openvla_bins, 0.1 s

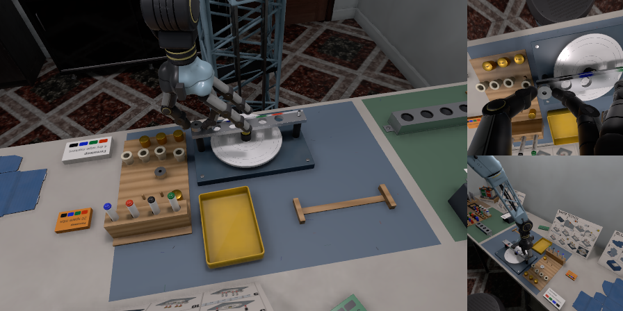R -91 -82 731, 6 64 77, 100 2 -9, 26, tips 0 -27 177, 30 124 157, 0 23 179, -30 125 157. Base. Camera 620, -6 -64 -77

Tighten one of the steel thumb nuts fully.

128 128 128 130 157 162 16 128 131 127 128 126 130 128 123 126 128 126 130 128 128 128
